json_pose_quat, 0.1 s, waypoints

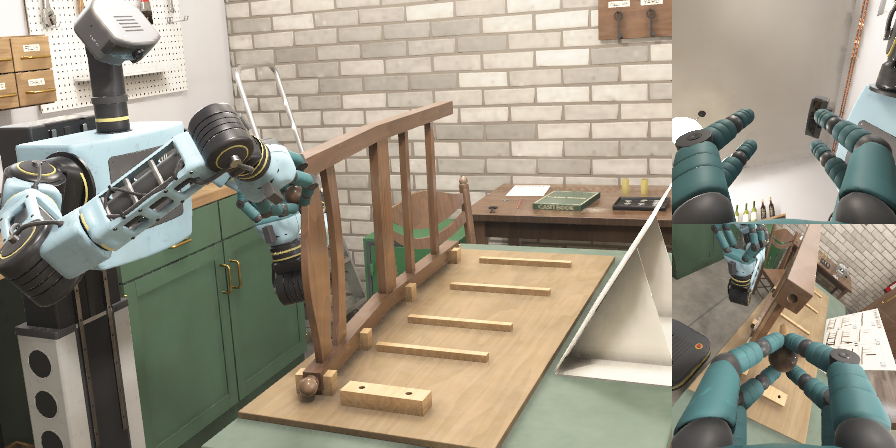R 505 -148 362, -5 86 -50, 82 33 48, 0, tips 19 -7 129, 19 8 129, -19 9 130, -19 -11 130. L 286 131 339, -23 0 97, -97 0 -23, 58, tips 19 37 131, 19 -37 131, -19 -37 131, -19 36 131. Base. Camera 1145 -1268 599, -44 87 -22, 90 44 -7
{"right": {"position": [0.505, -0.148, 0.362], "rotation": [0.250, -0.387, -0.775, -0.433], "gripper": 0.000, "thumb": [0.019, -0.007, 0.129], "index": [0.019, 0.008, 0.129], "middle": [-0.019, 0.009, 0.130], "ring": [-0.019, -0.011, 0.130]}, "left": {"position": [0.286, 0.131, 0.339], "rotation": [0.702, -0.083, -0.082, 0.702], "gripper": 0.058, "thumb": [0.019, 0.037, 0.131], "index": [0.019, -0.037, 0.131], "middle": [-0.019, -0.037, 0.131], "ring": [-0.019, 0.036, 0.131]}, "base": [0.000, 0.000, 0.000]}

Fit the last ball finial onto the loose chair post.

{"right": {"position": [0.495, -0.152, 0.379], "rotation": [0.280, -0.450, -0.730, -0.431], "thumb": [0.018, -0.001, 0.127], "index": [0.019, -0.005, 0.124], "middle": [-0.019, -0.005, 0.123], "ring": [-0.019, 0.004, 0.123]}, "left": {"rotation": [0.702, -0.085, -0.087, 0.701], "thumb": [0.019, 0.038, 0.130], "ring": [-0.019, 0.038, 0.131]}, "base": [0.000, 0.000, 0.001]}
